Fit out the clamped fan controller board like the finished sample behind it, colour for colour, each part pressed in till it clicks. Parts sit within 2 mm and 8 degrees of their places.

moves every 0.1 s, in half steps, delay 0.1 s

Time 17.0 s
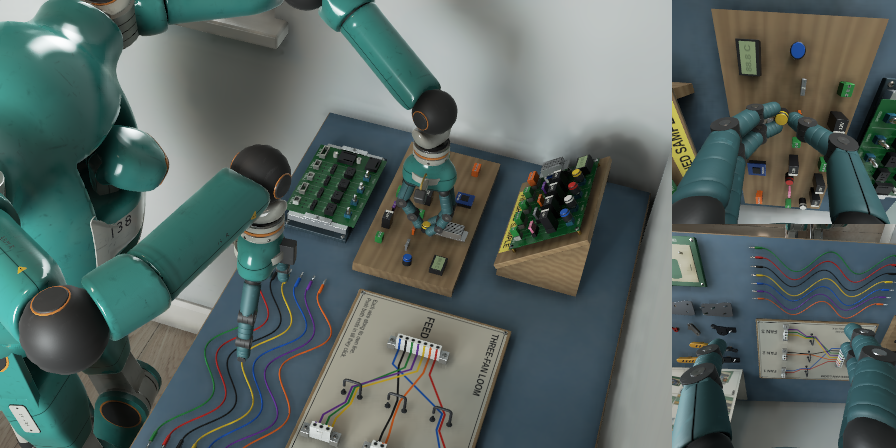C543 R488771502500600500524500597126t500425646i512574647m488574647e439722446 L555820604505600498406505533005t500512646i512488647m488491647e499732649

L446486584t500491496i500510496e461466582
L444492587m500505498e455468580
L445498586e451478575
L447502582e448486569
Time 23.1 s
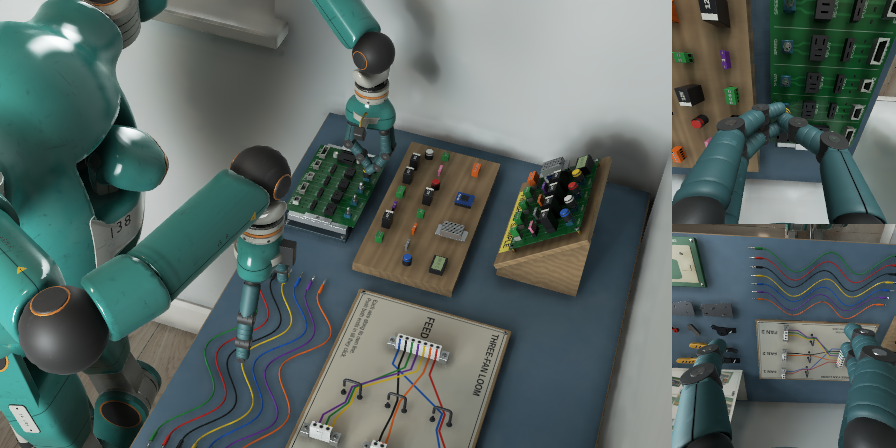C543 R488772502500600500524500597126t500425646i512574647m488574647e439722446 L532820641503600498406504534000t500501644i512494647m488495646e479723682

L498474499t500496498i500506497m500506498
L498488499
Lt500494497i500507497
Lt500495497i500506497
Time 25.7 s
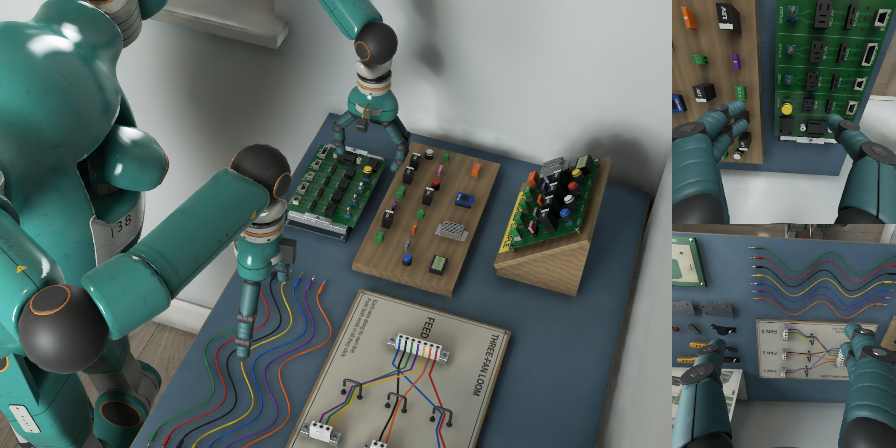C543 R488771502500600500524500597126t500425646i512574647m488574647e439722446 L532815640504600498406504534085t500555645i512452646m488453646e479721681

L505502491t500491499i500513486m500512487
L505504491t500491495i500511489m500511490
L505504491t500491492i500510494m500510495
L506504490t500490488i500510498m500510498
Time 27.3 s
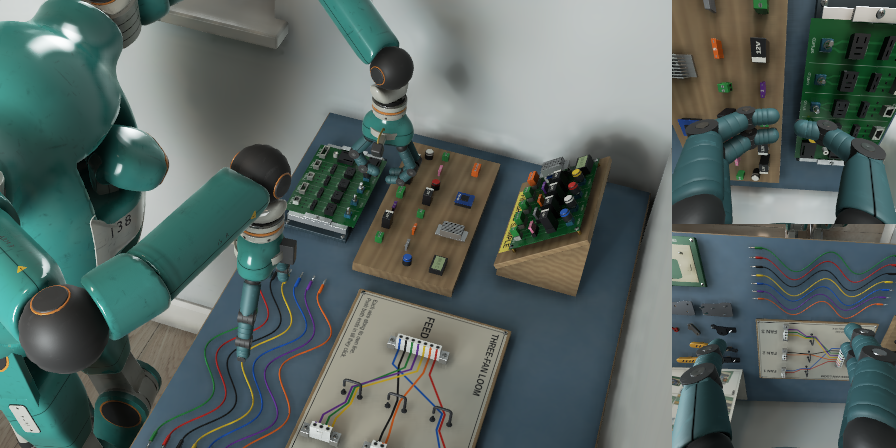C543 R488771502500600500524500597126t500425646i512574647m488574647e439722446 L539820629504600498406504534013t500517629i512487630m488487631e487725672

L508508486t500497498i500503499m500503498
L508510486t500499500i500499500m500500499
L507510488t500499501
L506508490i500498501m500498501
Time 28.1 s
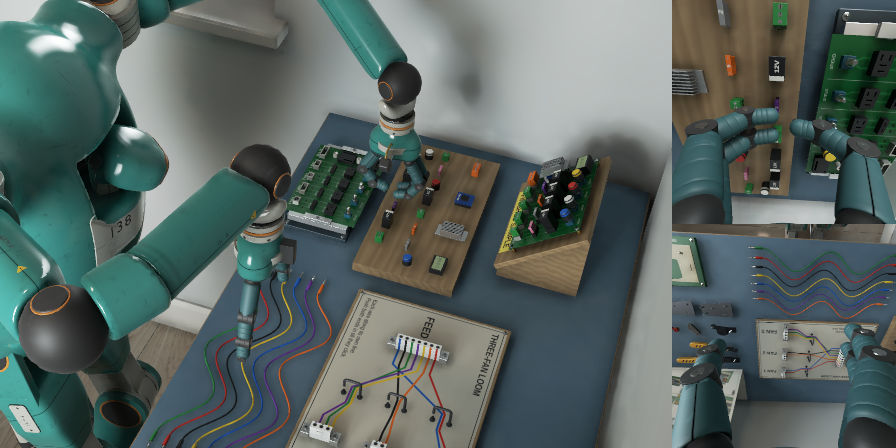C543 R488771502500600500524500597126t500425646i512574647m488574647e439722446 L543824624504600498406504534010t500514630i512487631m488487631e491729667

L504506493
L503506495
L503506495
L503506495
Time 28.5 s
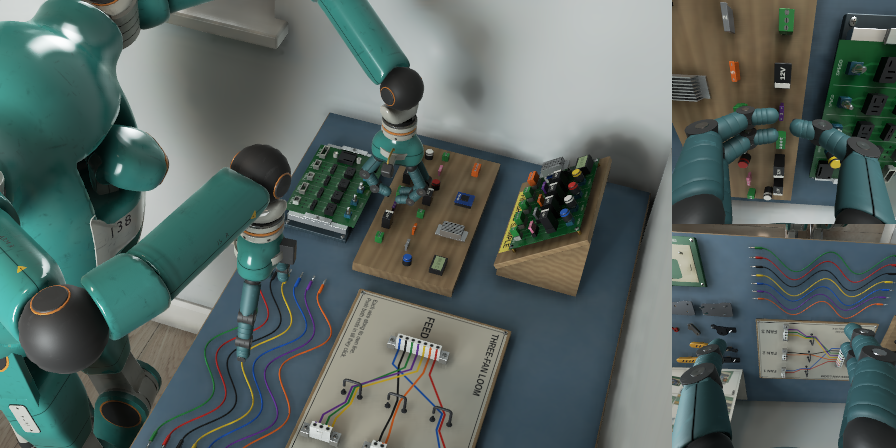C543 R488771502500600500524500597126t500425646i512574647m488574647e439722446 L543825622504600498406504534010t500514630i512487631m488487631e492730666

L502506497
L501504498
L503504499
L501504498
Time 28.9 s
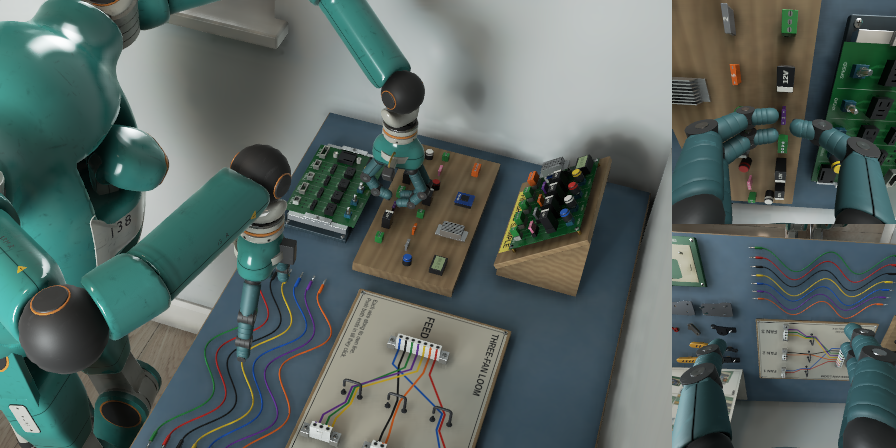C543 R488771502500600500524500597126t500425646i512574647m488574647e439722446 L544826622504600498406504534010t500514630i512487631m488487631e493731665

hold
L500502500
hold
hold
hold
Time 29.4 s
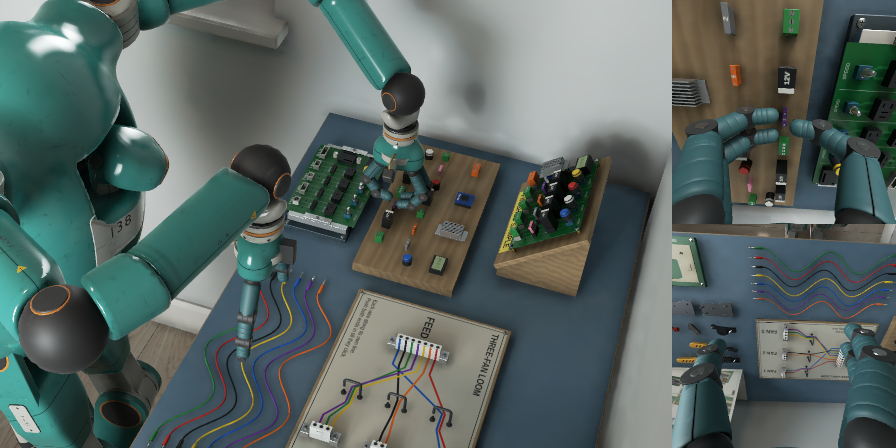C543 R488771502500600500524500597126t500425646i512574647m488574647e439722446 L544827621504600498406504534010t500514630i512487631m488487631e493731665

L500506500
L500512500
L500512500e504500493
L500506500
hold
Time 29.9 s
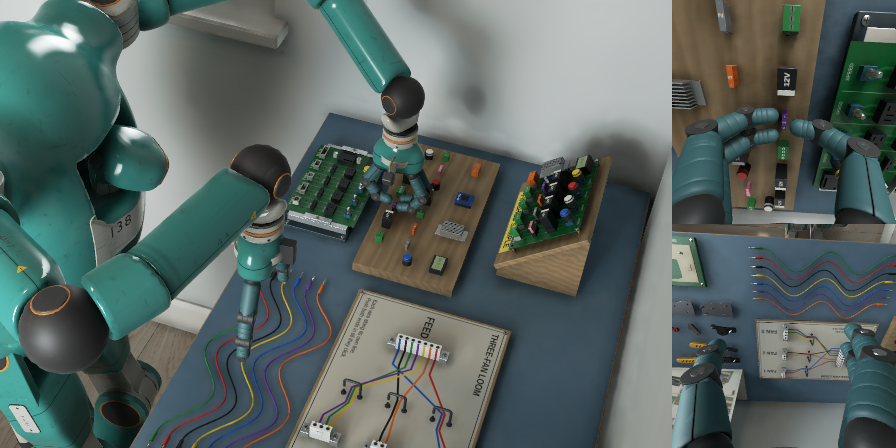C543 R488771502500600500524500597126t500425646i512574647m488574647e439722446 L544829622504600498406504534010t500514630i512487631m488487631e493732664

L500502500500502500500
Lt500494500i500505500m500505500
hold
Li500505500m500505500
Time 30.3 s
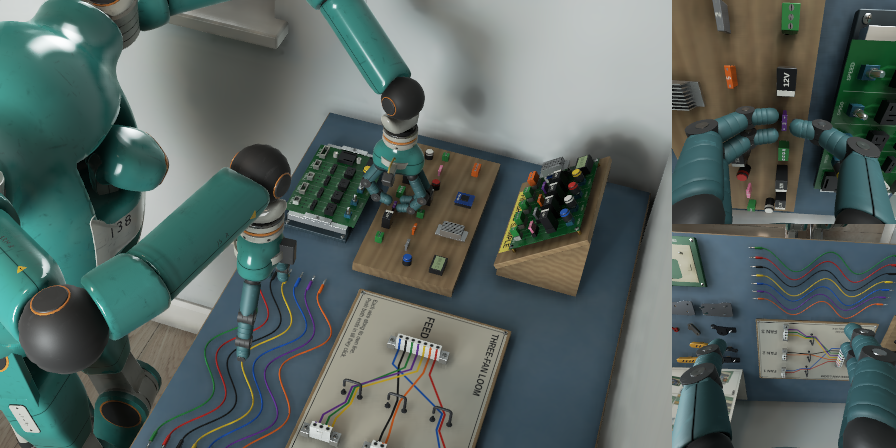C543 R488771502500600500524500597126t500425646i512574647m488574647e439722446 L544829622504600498406504534006t500512630i512489631m488489631e493732664

Lt500496500i500505500m500505500
Lt500501499i500501499m500501499
Lt500498498i500502498m500502498
hold
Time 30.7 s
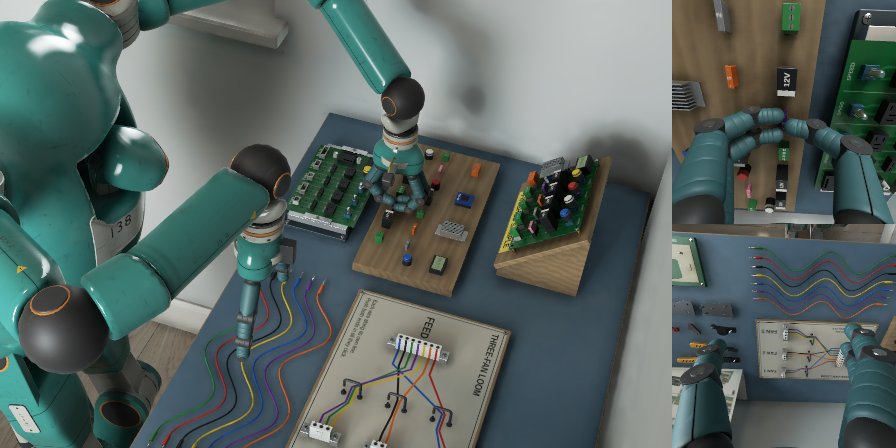C543 R488771502500600500524500597126t500425646i512574647m488574647e439722446 L544829621504600498406504534000t500509630i512492631m488492631e493732664

Lt500497498i500502499m500502499
hold
L500498500t500498499
L500494500
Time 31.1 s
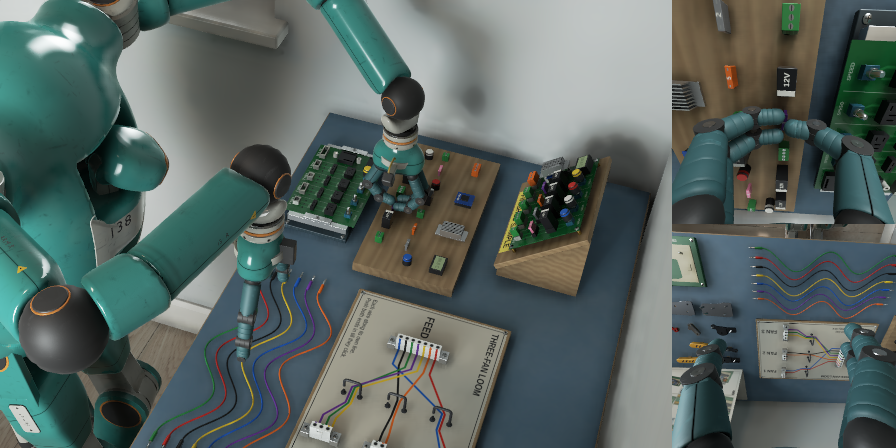C543 R488771502500600500524500597126t500425646i512574647m488574647e439722446 L544829621504600498406504534000t500509629i512492630m488492630e493732664

L500488500
L500484500
L499482502
L496480502
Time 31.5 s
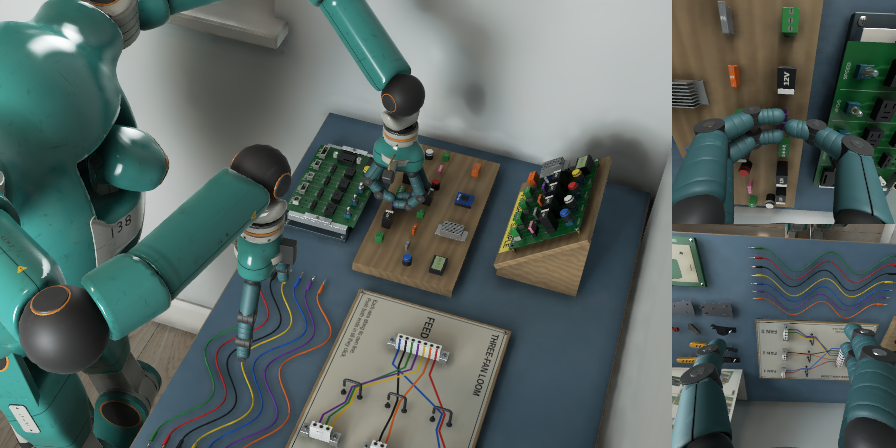C543 R488771502500600500524500597126t500425646i512574647m488574647e439722446 L544827621504600498406504535000t500509629i512492630m488492630e493730664

L487476511
L471474525
L454476542
L440480555500498500500
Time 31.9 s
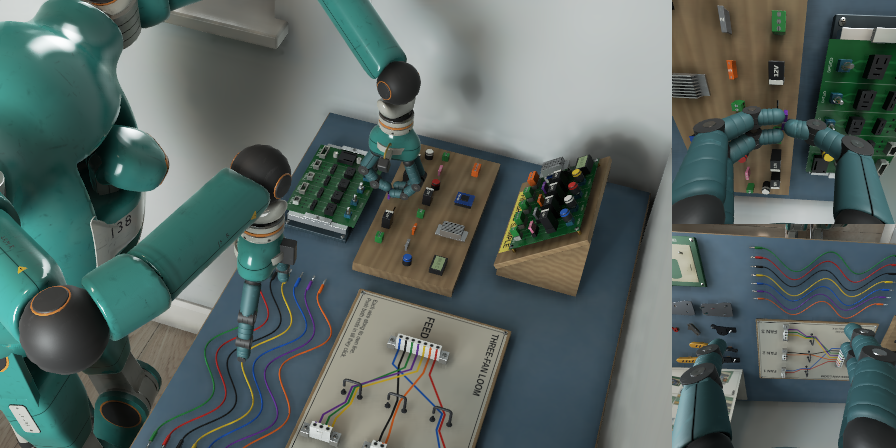C543 R488771502500600500524500597126t500425646i512574647m488574647e439722446 L541822624504600498406504535000t500509629i512492630m488492630e490727669

L433486562
L428494567e442478559
L432504560
L443510550
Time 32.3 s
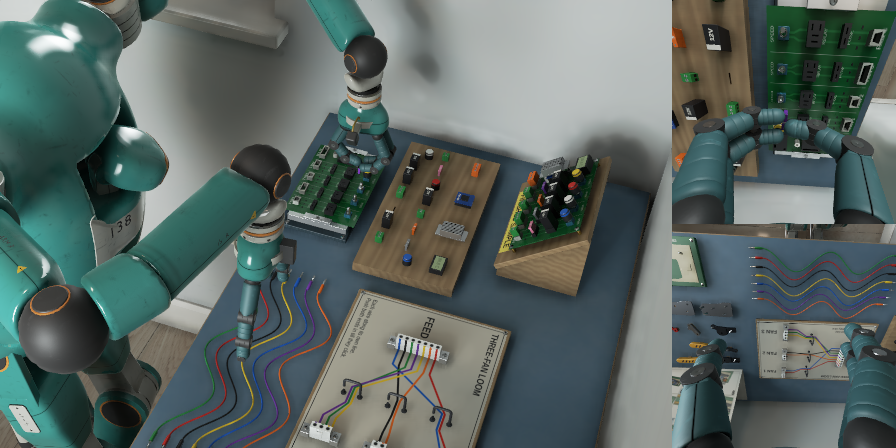C543 R488771502500600500524500597126t500425646i512574647m488574647e439722446 L527819637504600498406505534000t500509629i512492630m488492630e478722682

L461516535
L476520521
L488516509
L496508502
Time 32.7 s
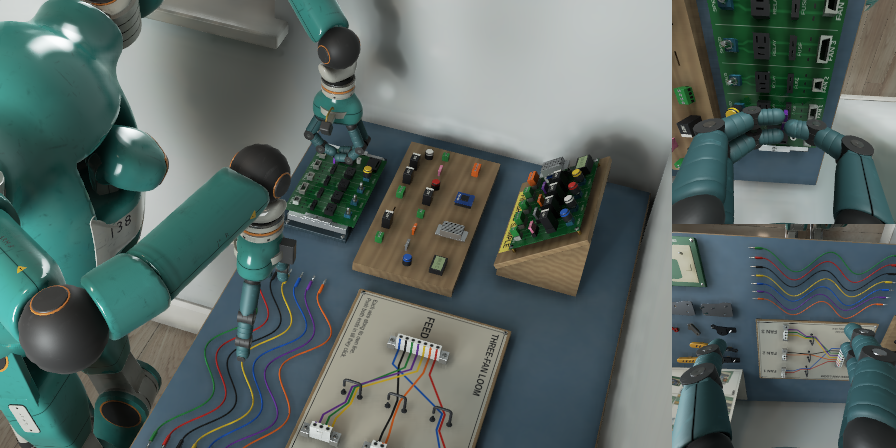C543 R488771502500600500524500597126t500425646i512574647m488574647e439722446 L517822646504600498406504534000t500509629i512492630m488492630e471721689

hold
hold
L502504501500492500500
L503506502500486500500
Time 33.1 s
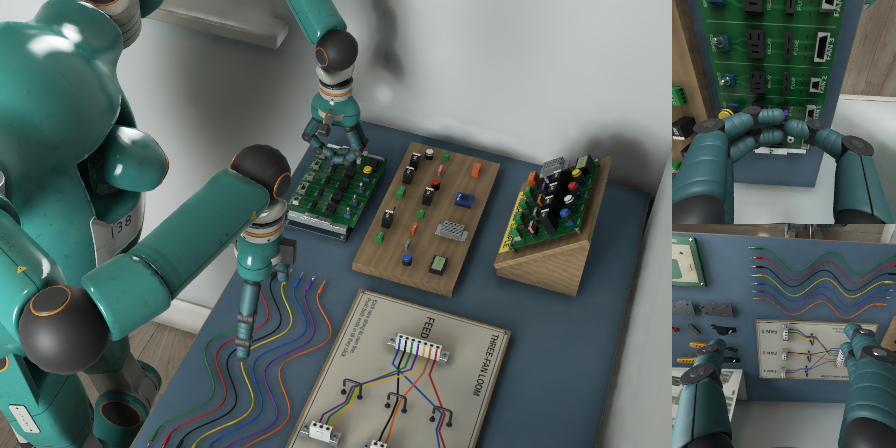C543 R488771502500600500524500597126t500425646i512574647m488574647e439722446 L517823646504600498406504534000t500509629i512492630m488492630e471721689

L503506502
L500506500
L500506500
L500504500
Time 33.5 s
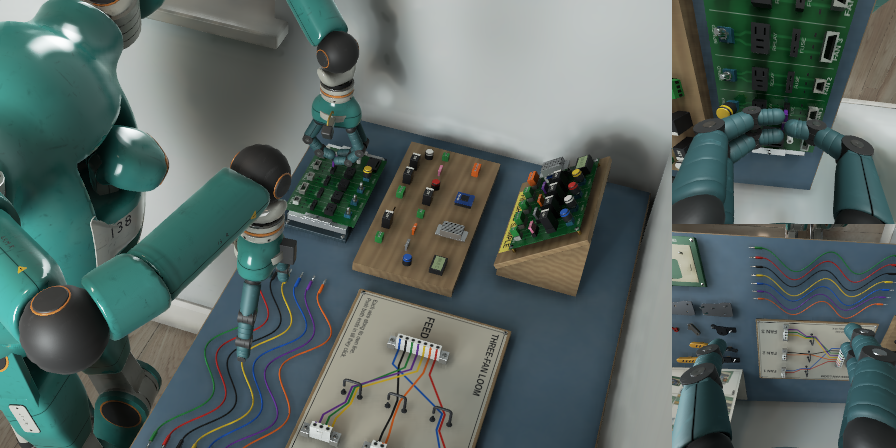C543 R488771502500600500524500597126t500425646i512574647m488574647e439722446 L517825646504600498404504528000t500509629i512492630m488492630e471722689

L499504502499500497500
L497504501498500492500
L497502501495500485500
L497502501492500482500
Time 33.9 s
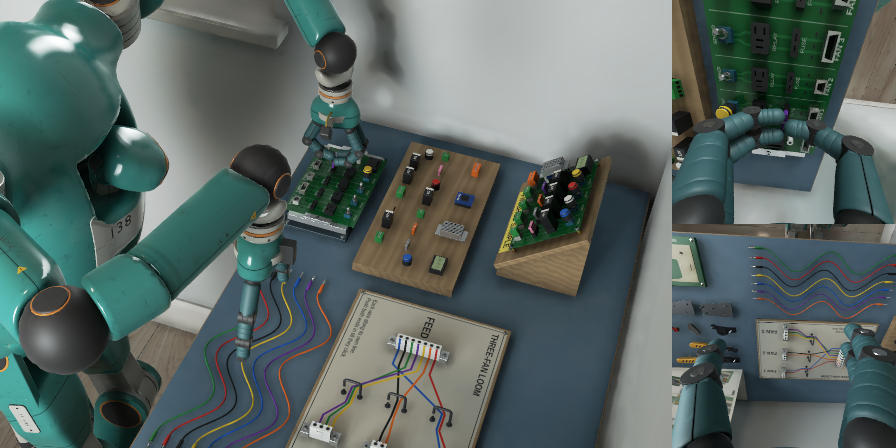C543 R488771502500600500524500597126t500425646i512574647m488574647e439722446 L517825646507600498404507528000t500509629i512492630m488492630e470722689

L499502502493500480500
L497502501494500483500
L497502501496500491500t500498500m500503498
hold
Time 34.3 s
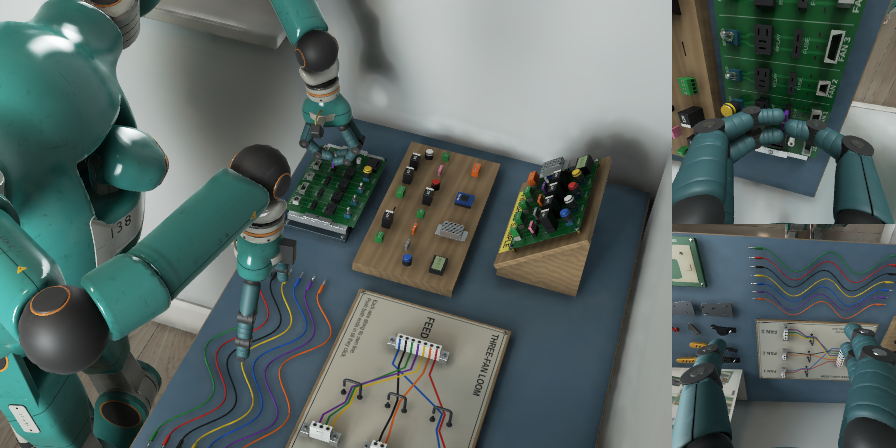C543 R488771502500600500524500597126t500425646i512574647m488574647e439722446 L517825646520598493406521527000t500509628i512492630m488492630e465722693

hold
L500504500t500497499i500504498m500504497
L499506502m500505497
L499510502t500496499
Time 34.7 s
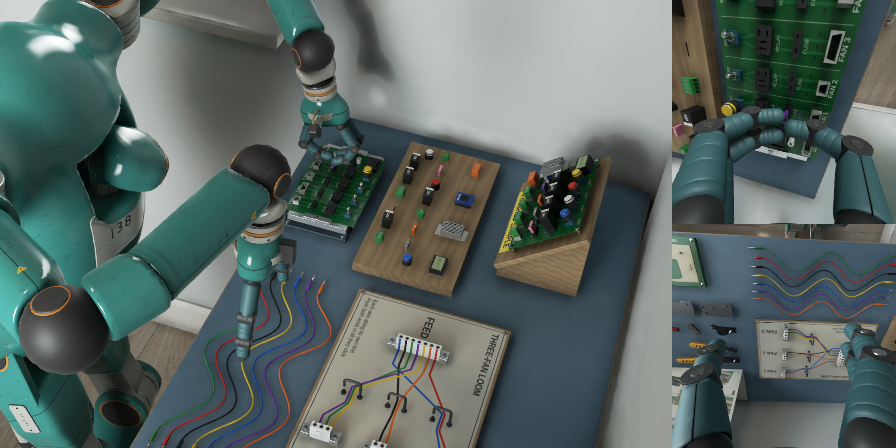C543 R488771502500600500524500597126t500425646i512574647m488574647e439722446 L517825646521597492406523527000t500509629i512492630m488492630e464722693

L498510503500500500500t500496498i500505497
L498510503t500495498m500506496
hold
hold
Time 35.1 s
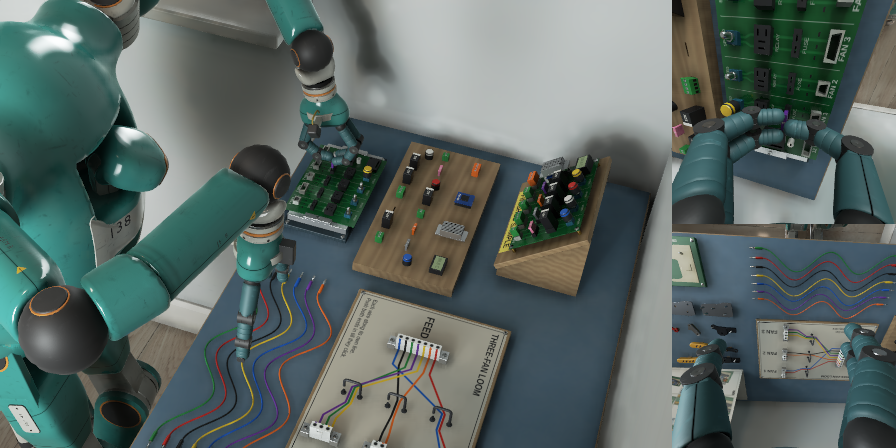C543 R488771502500600500524500597126t500425646i512574647m488574647e439722446 L517826646522597492407523527000t500508628i512492630m488492630e464722693

L499512502t500494498i500507497m500507496
L498514503
L498516503
L497518505t500493497i500508496m500509496
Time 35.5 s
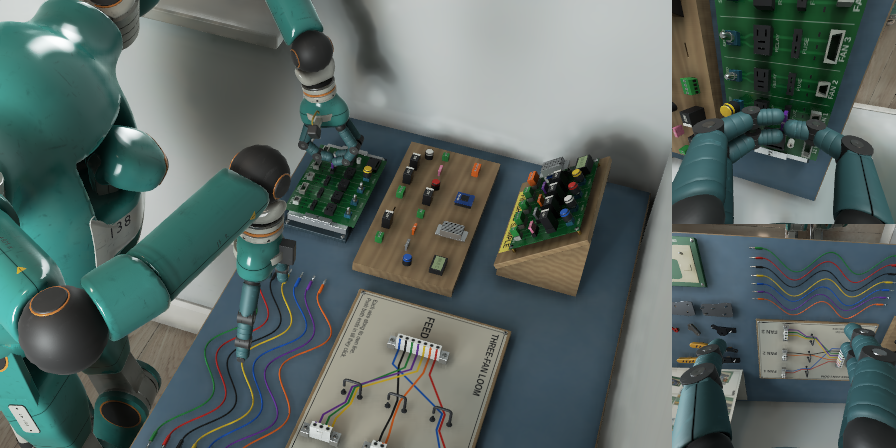C543 R488771502500600500524500597126t500425646i512574647m488574647e439722446 L517826646522597492407524527000t500508628i512492630m488492630e464722693

hold
Lt500491495i500509496
hold
hold
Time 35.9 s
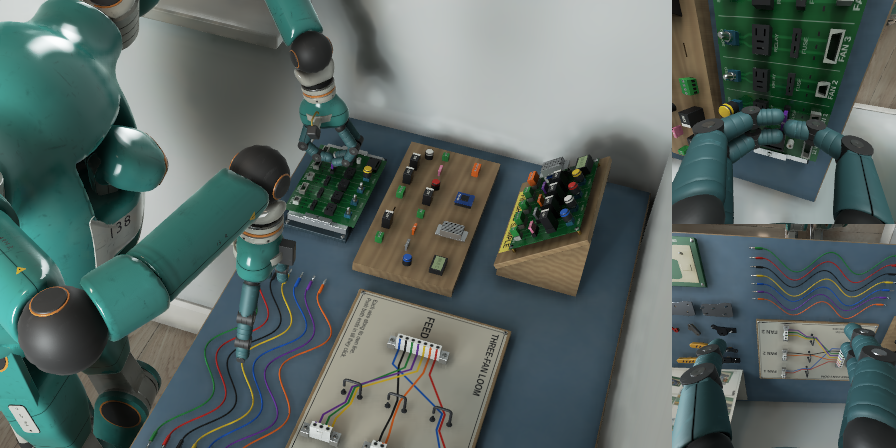C543 R488772502500600500524500597126t500425646i512574647m488574647e439722446 L517826646522597492407524527000t500508628i512492630m488492630e464722693

L497518505t500490494i500510495m500510495
L500520504
L499522506t500489494i500511495m500511495
L497522505
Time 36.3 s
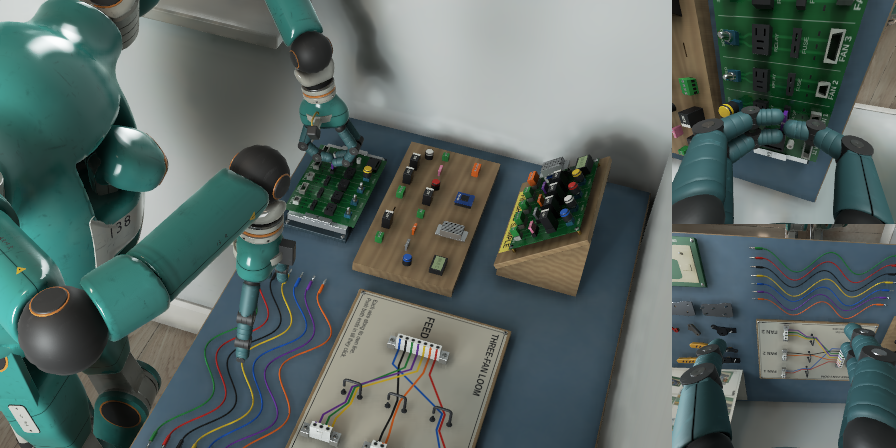C543 R488771502500600500524500597126t500425646i512574647m488574647e439722446 L517826646522597492407524527000t500508628i512491630m488492630e465722693

Lt500488493i500512494m500512494
hold
hold
L499508502t500487492i500513494m500513493
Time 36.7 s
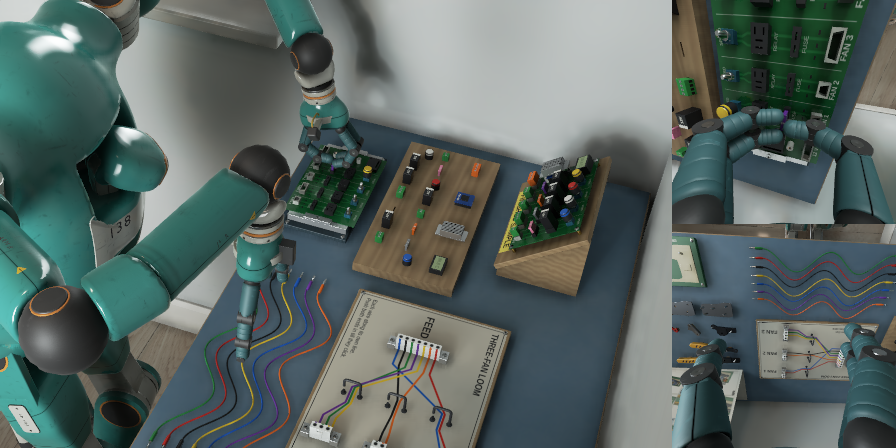C543 R488771502500600500524500597126t500425646i512574647m488574647e439722446 L517827646522597491407524527000t500508628i512491629m488492630e465723693

L500500500500500500500
L500498500
Lt500490493i500510494m500510494
Lt500496498i500503498m500503498
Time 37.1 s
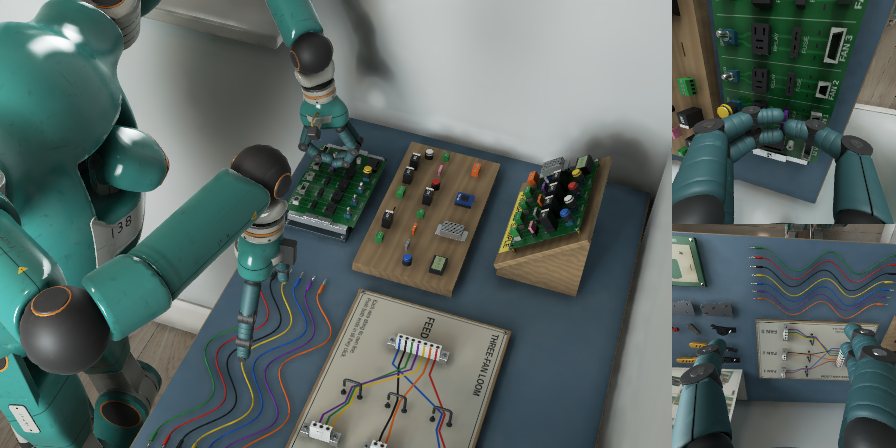C543 R488771502500600500524500597126t500425646i512574647m488574647e439722446 L517827646522597491407524527000t500508629i512492631m488492631e464722694

Lt500501499i500499499m500499499
Lt500502499i500497499m500497499
Lt500504500i500496500m500496500
L500500500t500504500m500496500
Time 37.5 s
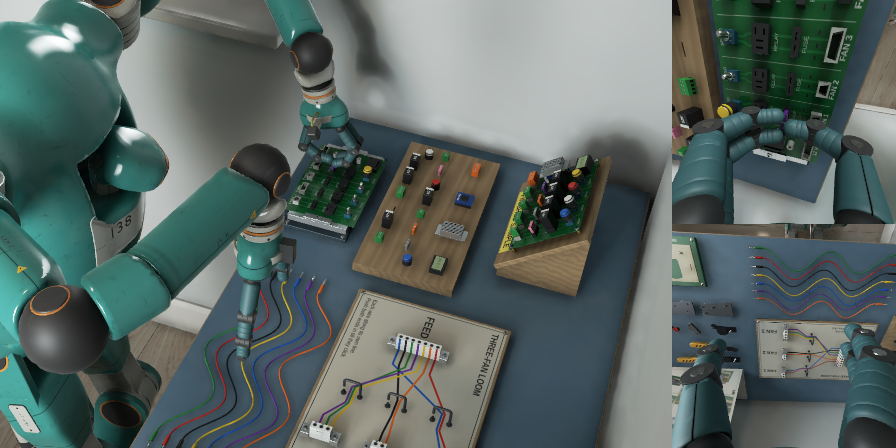C543 R488771502500600500524500597126t500425646i512574647m488574647e439722446 L517827646522597491407524527000t500509628i512491630m488491630e464722693

hold
Lt500502501
Lt500502501i500499500m500499500
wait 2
L501490498
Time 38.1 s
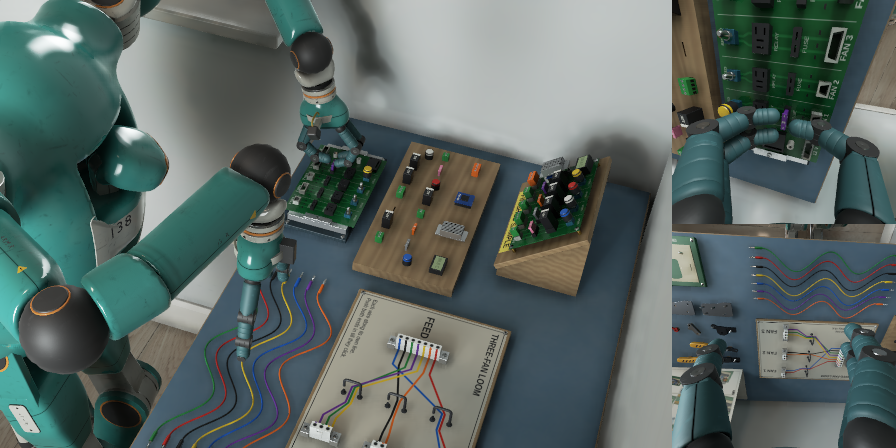C543 R488771502500600500524500597126t500425646i512574647m488574647e439722446 L517827646522597491407524527009t500514629i512488630m488487631e464722693

L506478494501500503500
L522474478505500508500
L541478459506502513500e553492462
L557486439505504515500
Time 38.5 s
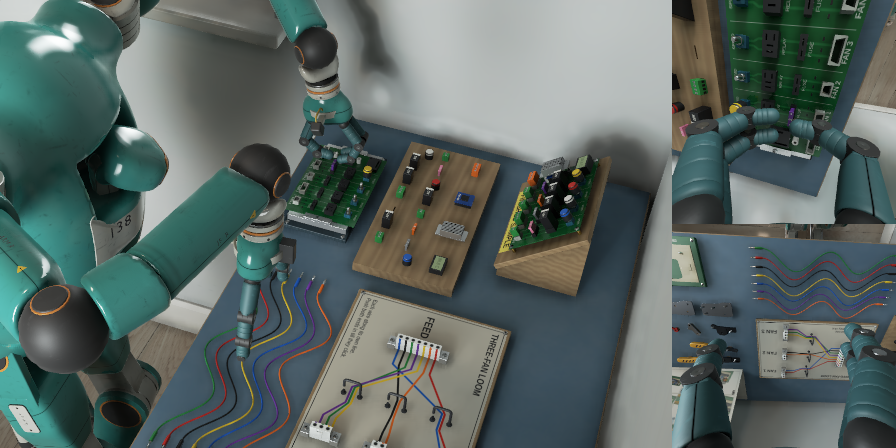C543 R488771502500600500524500597126t500425646i512574647m488574647e439722446 L519823644520598493406521528009t500514629i512487630m488487631e466721692

L570490425505502515500
L573498420506502513500
L576504419505502512500
L576510419505502512500
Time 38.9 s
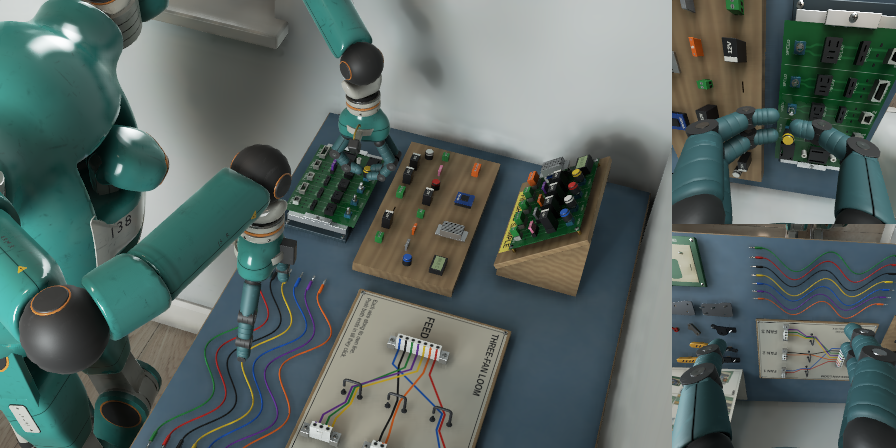C543 R488771502500600500524500597126t500425646i512574647m488574647e439722446 L533820629509600496405510530009t500514629i512487630m488487631e483723677

L571514423505502512500e566532397
L560518433505504512500
L550520446506502510500
L532522466504502509500
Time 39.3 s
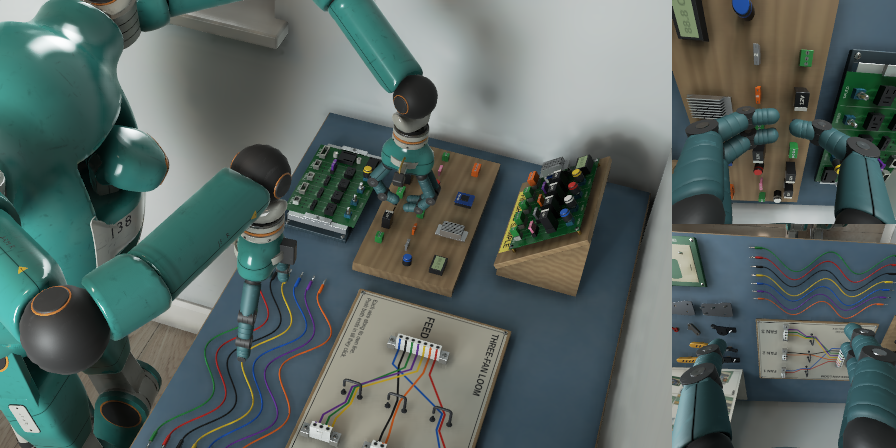C543 R488771502500600500524500597126t500425646i512574647m488574647e440722446 L547823613499600500405499532009t500514629i512487630m488487631e497731656

L519520479501502505500
L509514493501500503500
hold
hold
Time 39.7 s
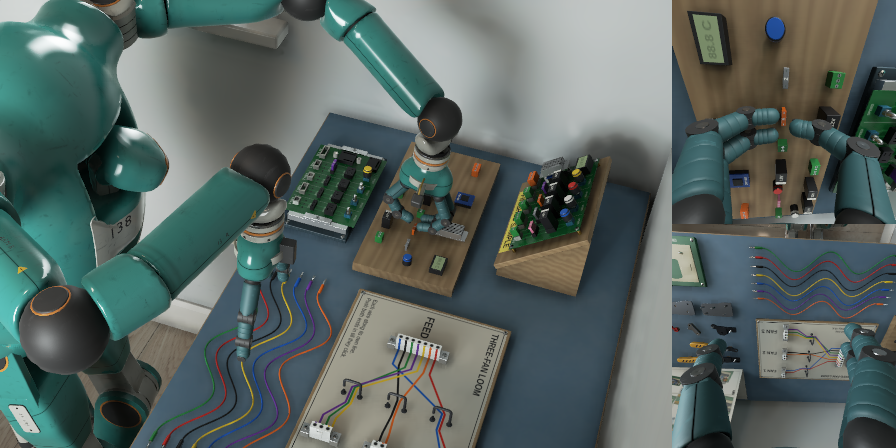C543 R488771502500600500524500597126t500425646i512574647m488574647e439722446 L552827607493600502406493533009t500514629i512487630m488487631e501737646

hold
L500508500501500498500
L501512498
L500512500
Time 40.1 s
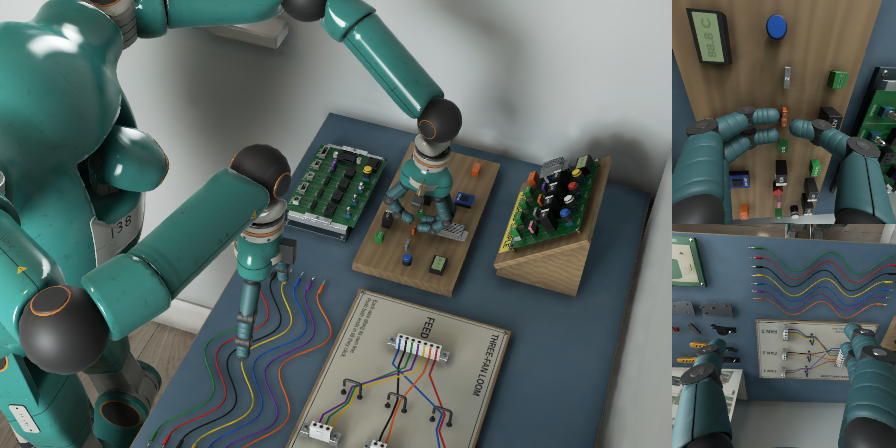C543 R488771502500600500524500597126t500425646i512574647m488574647e439722446 L552828607494600502406494533009t500514629i512487630m488487631e501738646

L500508500
hold
hold
Lt500495500i500504500m500504500
Li500505500m500505500
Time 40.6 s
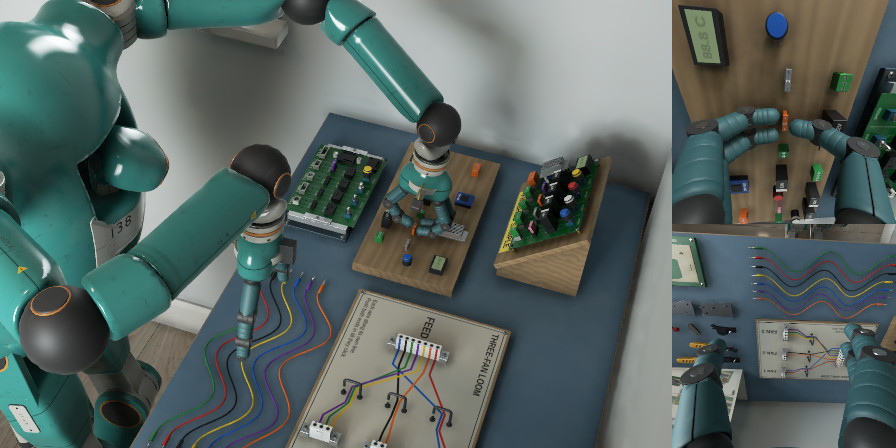C543 R488771502500600500524500597126t500425646i512574647m488574647e439722446 L552829607494600502406494533009t500514629i512487630m488487631e501739645

Lt500495500m500505500
Lt500496500i500505500m500505500
Lt500501500i500505500m500505500
Lt500499499i500501499m500501499
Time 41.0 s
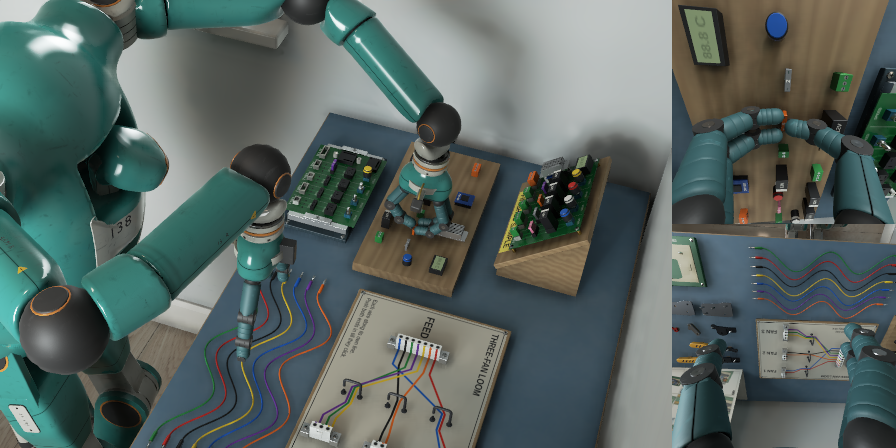C543 R488771502500600500524500597126t500425646i512574647m488574647e439722446 L552829607494600502406494533000t500509630i512492631m488492631e501739645

Lt500498497i500501498m500501498
Lt500495497i500501498m500502498
Lt500496498i500502499
hold
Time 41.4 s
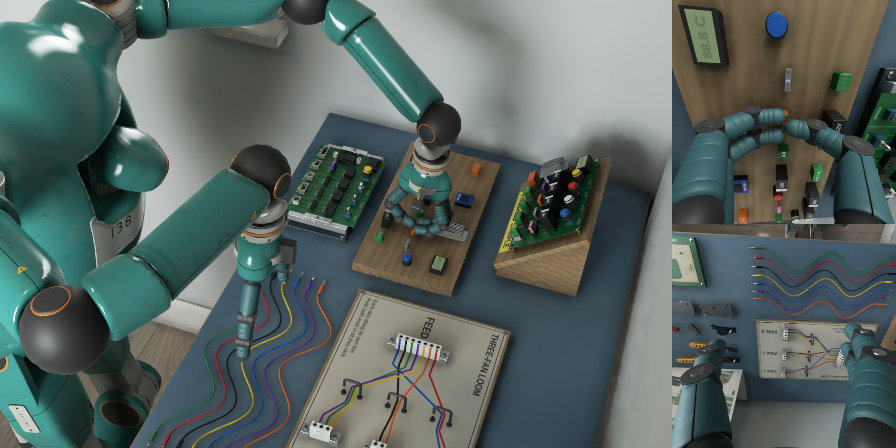C543 R488771502500600500524500597126t500425646i512574647m488574647e439722446 L552829607494600502406494533000t500509629i512493630m488493630e501739645

L500496500t500497499
L500492500
L500488500
L500484500
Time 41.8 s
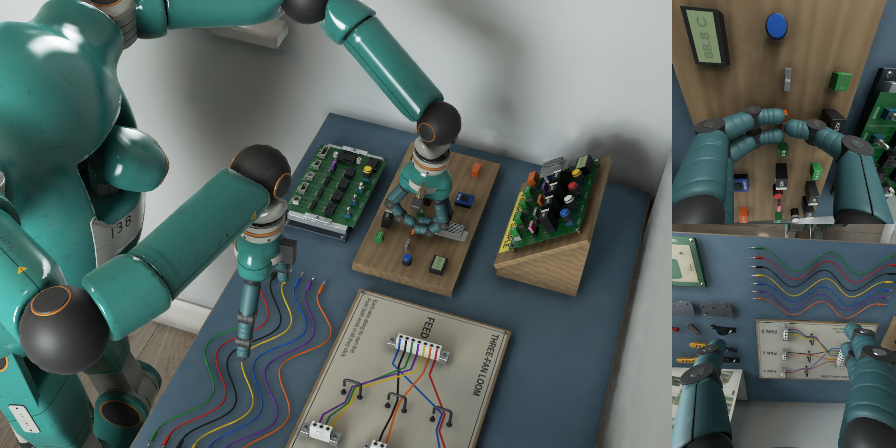C543 R488771502500600500524500597126t500425646i512574647m488574647e439722446 L552829607494600502406494533000t500509629i512493630m488492631e501738645

L499478502
L495474504
L481472517
L461472530
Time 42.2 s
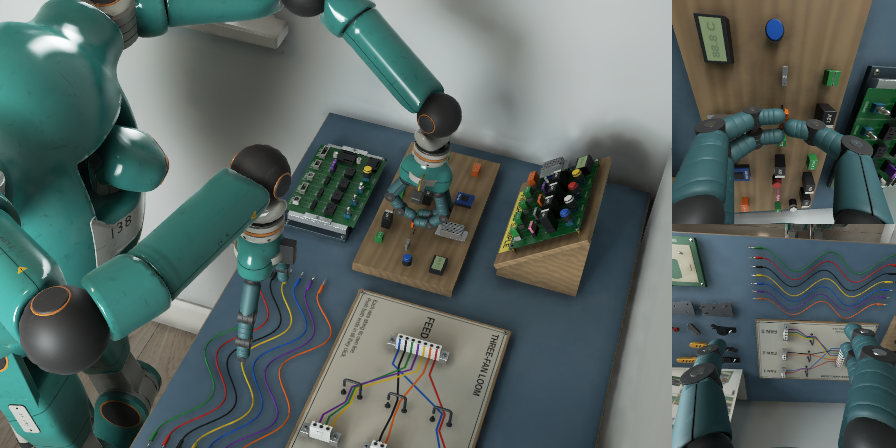C543 R488771502500600500524500597126t500425646i512574647m488574647e439722446 L552824608494600502406494533000t500508629i512493630m488494630e500735647

L443476545t500497498i500504498m500502499e473456565
L430482556t500496498e463456574
L421494563m500502499e457468577
L417500565t500495497i500505497m500502499e452476576
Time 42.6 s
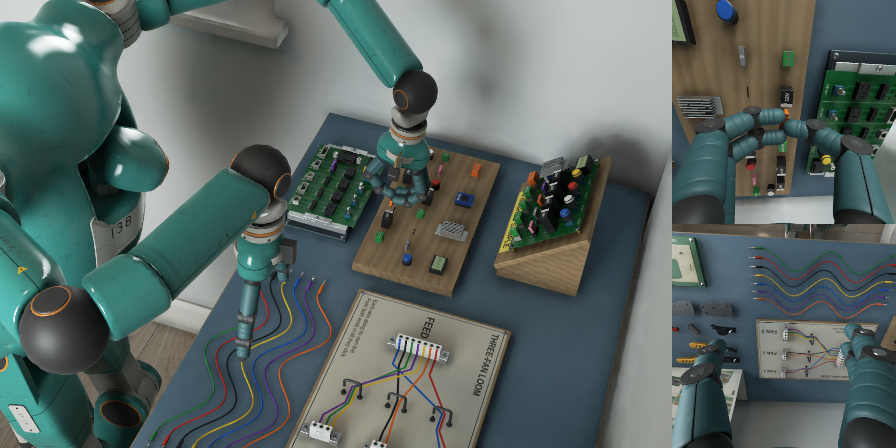C543 R488771502500600500524500597126t500425646i512574647m488574647e439722446 L540819617495600502406494533000t500508629i512493630m488496629e495727661

L418508563i500506497m500502499e452482569
L423510559t500494496m500502499
L434510552
L447514543
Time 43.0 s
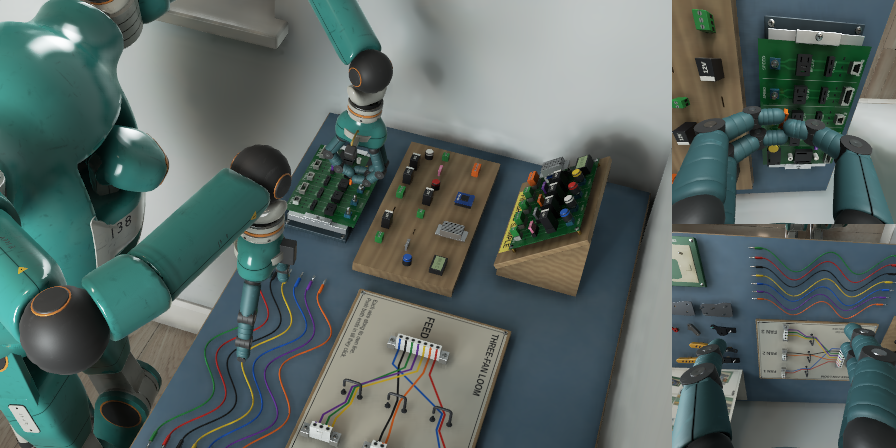C543 R488771502500600500524500597126t500425646i512574647m488574647e439722446 L523820630495600502406495533000t500508629i512492631m488497628e484722676

L462516529
L478514517
L491508507
hold
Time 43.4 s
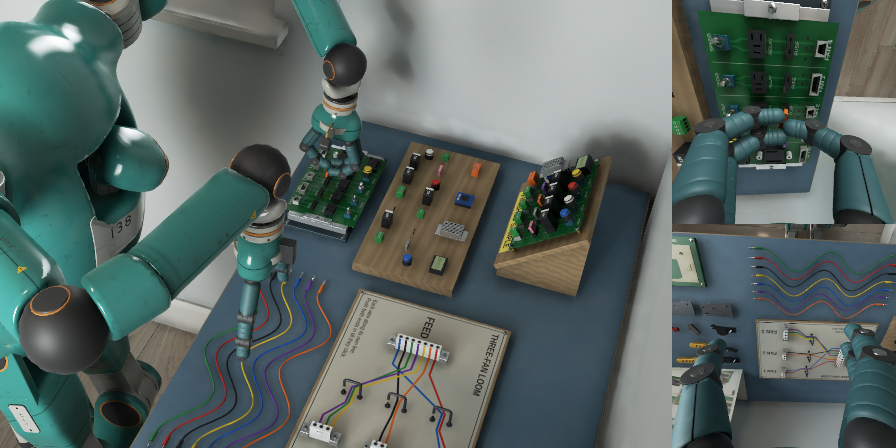C543 R488771502500600500524500597126t500425646i512574647m488574647e439722446 L514823637495600502406494533000t500508629i512492631m488497628e478722683

hold
L499502502499490497500
L499502502498478496500
L498502503498474496500
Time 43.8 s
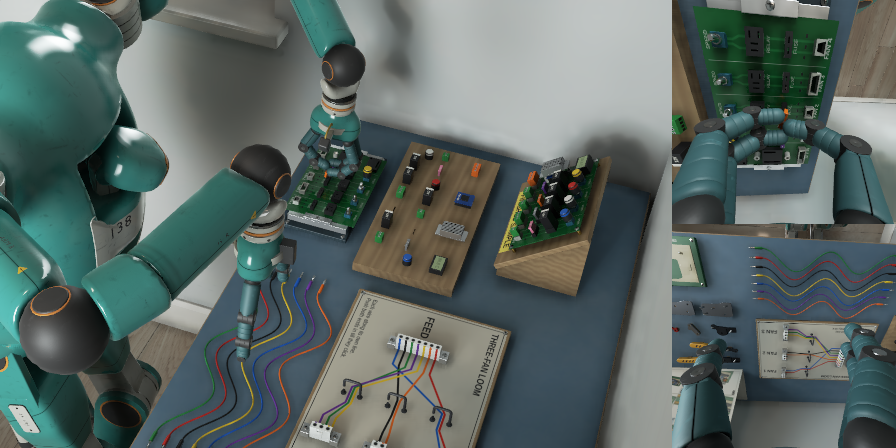C543 R488771502500600500524500597126t500425646i512574647m488574647e439722446 L514824637495600502405495531000t500508629i512492631m488497628e477722683

L499502502498474496500
L499502502499474495500
L499500502499476495500
L499500502499486497500
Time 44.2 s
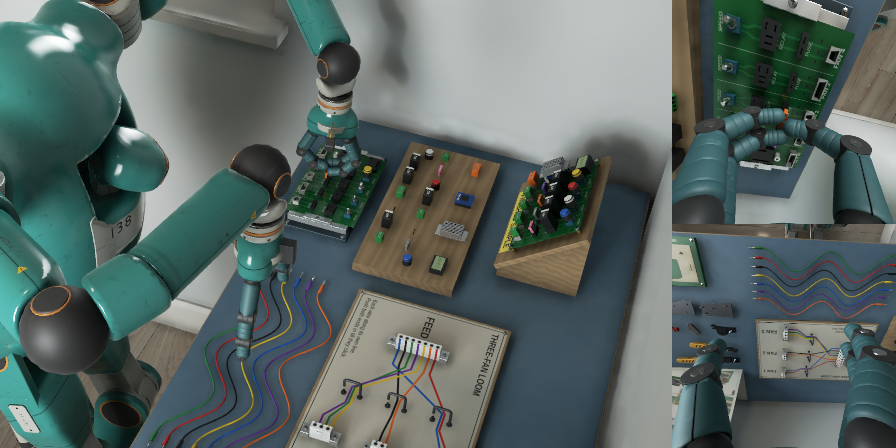C543 R488771502500600500524500597126t500425646i512574647m488574647e439722446 L514824638498600499401498511000t500508629i512492631m488497628e476722685

hold
hold
L500502500498500499500
L500502500496498500500
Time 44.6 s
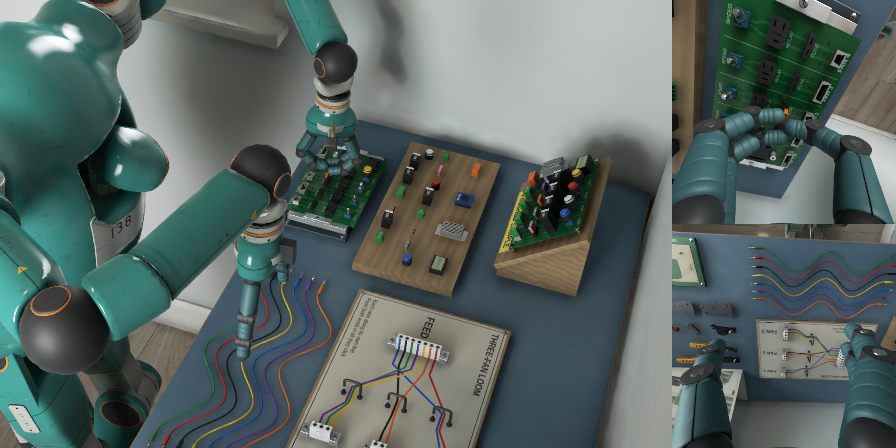C543 R488771502500600500524500597126t500425646i512574647m488574647e439722446 L514824638500600499400500505000t500508629i512492631m488497628e475722686

L500504500
L500504500
L500504500
L497504501
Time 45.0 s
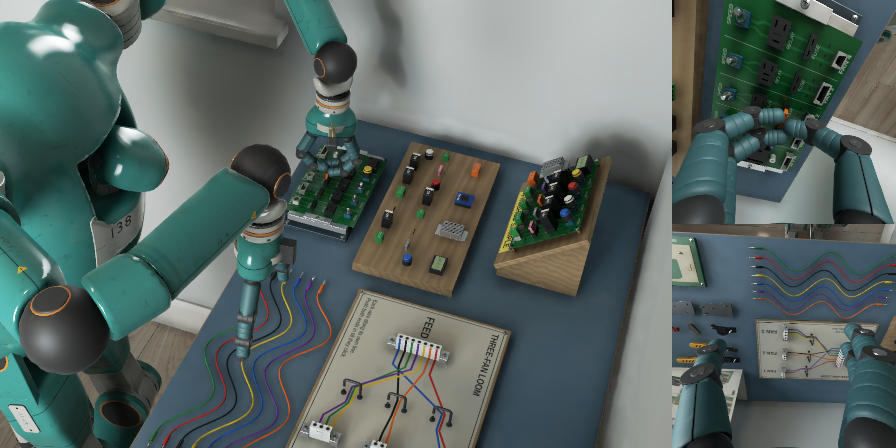C543 R488771502500600500524500597126t500425646i512574647m488574647e439722446 L514825638500600497400500504000t500507629i512492631m488497628e475723686

L497504501499500495500
L497504501497500489500
L498504503494500483500
L496504502493500477500
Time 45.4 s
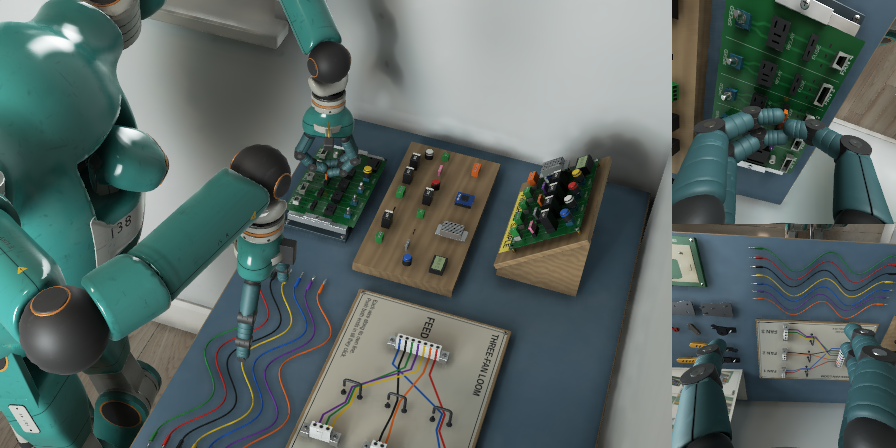C543 R488771502500600500524500597126t500425646i512574647m488574647e439722446 L514825638506600495400506504000t500507629i512492631m488497628e473723687

L497504501491500476500
L497504501492500479500t500495497i500508496
hold
L500502500
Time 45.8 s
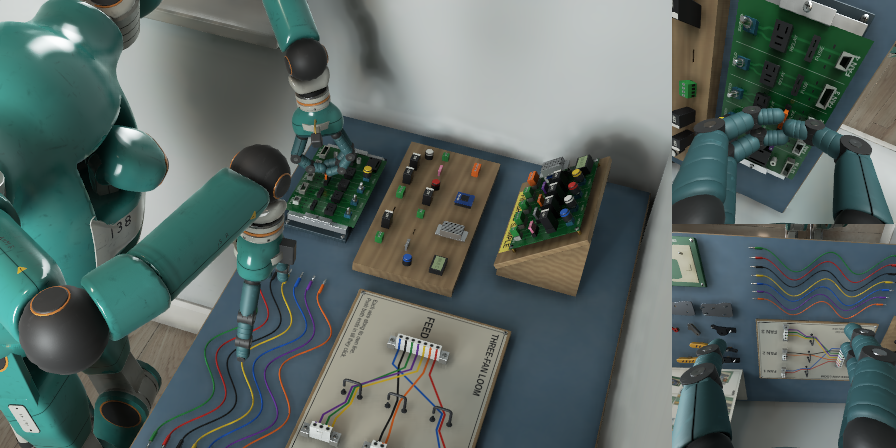C543 R488771502500600500524500597126t500425646i512574647m488574647e439722446 L513825638521597490402522503000t500507629i512492631m488498628e467723692

Le505494496
hold
hold
L502504501t500493496i500509494m500502499
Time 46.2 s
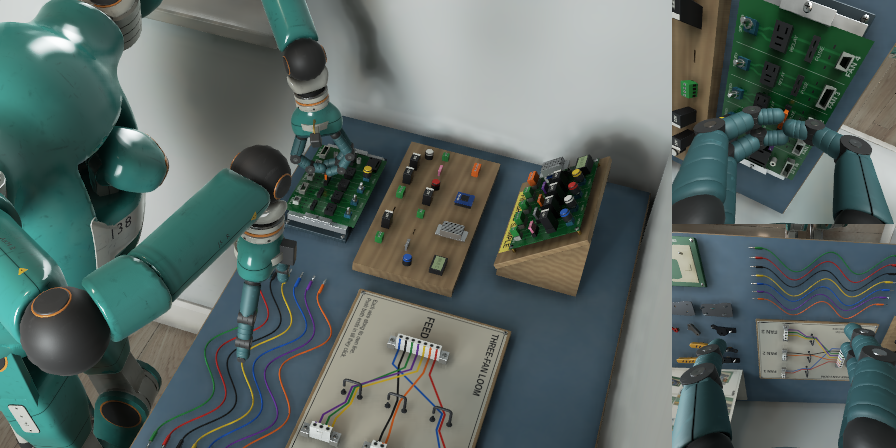C543 R488771502500600500524500597126t500425646i512574647m488574647e440722446 L513825638521597489402522503000t500507629i512492631m488498628e467722692

L502506501t500489493i500513492m500506497
L501508503500502500500t500487491i500515490m500508496
L501510503t500487491
L498510503i500516490m500507496
